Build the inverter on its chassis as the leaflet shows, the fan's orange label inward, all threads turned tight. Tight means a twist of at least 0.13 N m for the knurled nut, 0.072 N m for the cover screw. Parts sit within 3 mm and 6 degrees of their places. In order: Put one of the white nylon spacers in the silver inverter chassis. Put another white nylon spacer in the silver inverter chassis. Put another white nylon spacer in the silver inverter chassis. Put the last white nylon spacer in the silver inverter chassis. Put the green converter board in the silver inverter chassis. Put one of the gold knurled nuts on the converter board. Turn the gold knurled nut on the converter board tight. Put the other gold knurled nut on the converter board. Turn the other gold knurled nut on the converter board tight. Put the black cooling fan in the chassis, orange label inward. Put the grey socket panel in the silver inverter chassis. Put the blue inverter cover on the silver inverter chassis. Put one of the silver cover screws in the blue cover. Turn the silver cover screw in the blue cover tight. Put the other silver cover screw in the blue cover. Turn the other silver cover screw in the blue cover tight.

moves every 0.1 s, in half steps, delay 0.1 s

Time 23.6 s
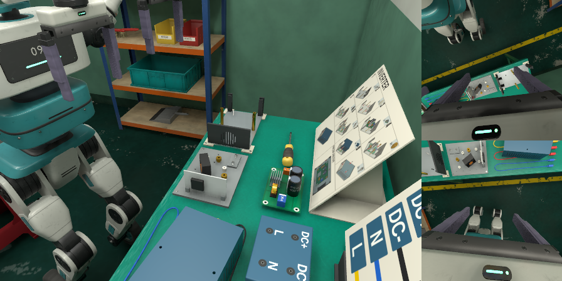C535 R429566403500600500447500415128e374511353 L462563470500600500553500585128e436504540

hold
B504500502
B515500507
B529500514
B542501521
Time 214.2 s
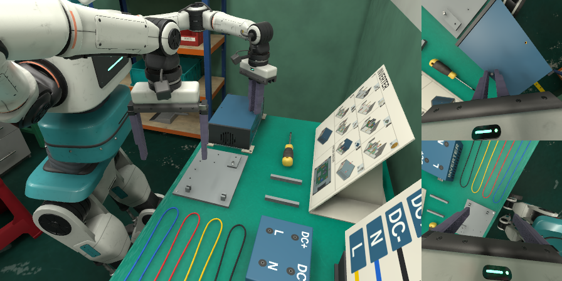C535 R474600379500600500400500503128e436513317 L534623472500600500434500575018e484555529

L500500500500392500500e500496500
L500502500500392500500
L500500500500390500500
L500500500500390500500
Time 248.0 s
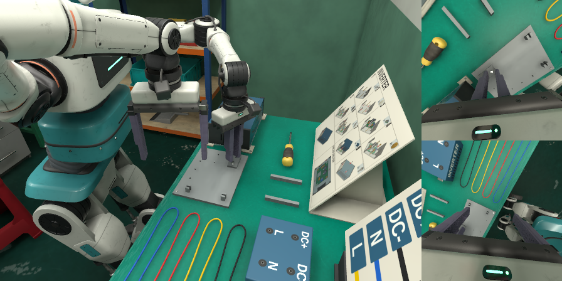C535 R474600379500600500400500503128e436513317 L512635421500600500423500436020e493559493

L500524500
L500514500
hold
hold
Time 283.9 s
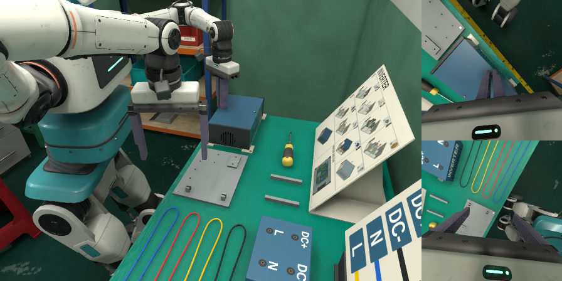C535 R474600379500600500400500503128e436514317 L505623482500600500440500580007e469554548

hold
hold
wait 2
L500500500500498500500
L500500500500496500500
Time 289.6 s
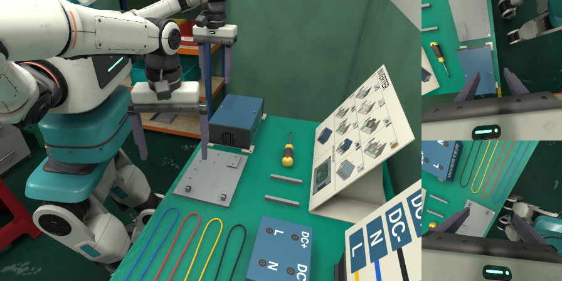C535 R474600379500600500400500503128e436514317 L500594474500600500405500532070e472540542

hold
hold
hold
hold
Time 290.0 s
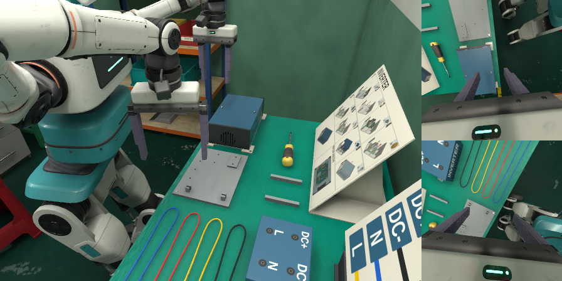C535 R474600379500600500400500503128e436514317 L500594474500600500405500532070e472540542

hold
hold
hold
hold
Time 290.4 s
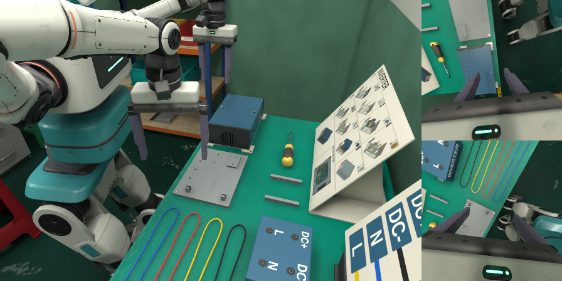C535 R474600379500600500400500503128e436514317 L500594474500600500405500532070e472540542

done
